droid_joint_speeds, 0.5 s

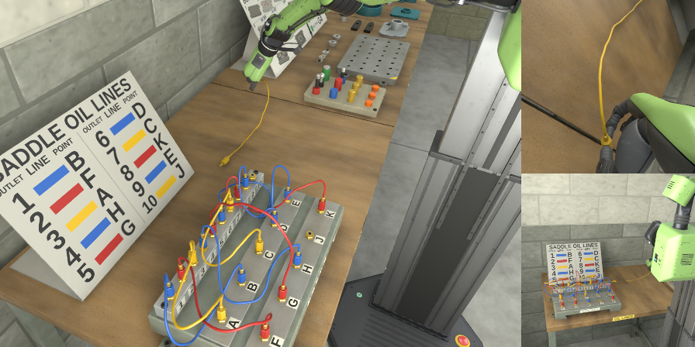R joints -61 50 25 29 38, -236 -728 56, -56 -42 -72, 83 -20 -52, 3, tips 18 32 107, 22 56 109, 7 46 62, -10 44 55. Torso joints 869. Base. Camera 851 -136 706, -67 -35 -65, -48 88 3

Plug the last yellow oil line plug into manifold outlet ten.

[0.01, -0.01, -0.02, 0.01, -0.01, 1.00, 0.000, 0.000, 0.000, 0.000, 0.000, 0.000, 0.000, 0.000, 0.000, 0.000, 0.000, 0.000, 0.000, 0.000, 0.000, -0.067]
